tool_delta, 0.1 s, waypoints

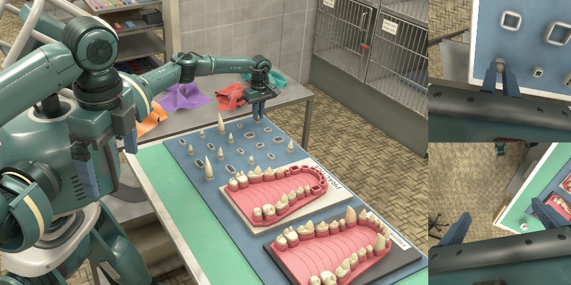R -168 433 565, 0 100 0, 35 0 94, 110. L 156 870 1445, 0 100 0, -90 0 -44, 12. Base. Camera 910, -1 57 82, 100 1 0

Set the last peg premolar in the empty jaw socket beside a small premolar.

R500500500 L502501465500500499488
